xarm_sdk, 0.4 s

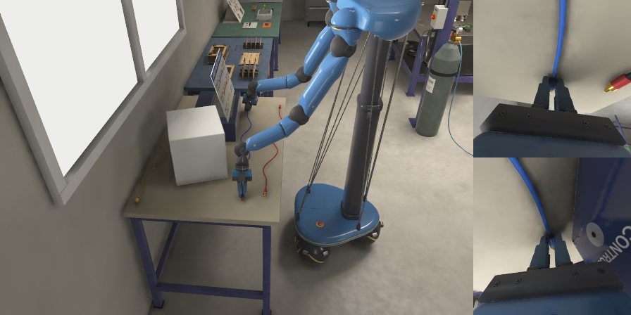R 586 -348 21, 24 -38 -89, 97 9 22, 15. L 515 521 19, -3 40 -91, -100 -8 0, 15. Base. Camera 301 1937 1269, 13 -80 -58, -99 -13 -4
right.set_servo_cartesian([585.6, -347.8, 21.4, 166.0, 23.1, 89.5])
right.set_gripper_position(139)
left.set_servo_cartesian([515.2, 520.7, 19.1, -180.0, 23.8, -85.4])
left.set_gripper_position(137)
base.move(0.0, 0.0, 0.0)

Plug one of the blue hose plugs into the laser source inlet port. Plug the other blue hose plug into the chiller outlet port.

right.set_servo_cartesian([579.3, -346.5, 49.4, 166.2, 23.1, 90.3])
right.set_gripper_position(2)
left.set_servo_cartesian([500.5, 518.5, 59.5, -179.9, 23.9, -86.0])
left.set_gripper_position(0)
base.move(-0.1, -0.1, 0.0)
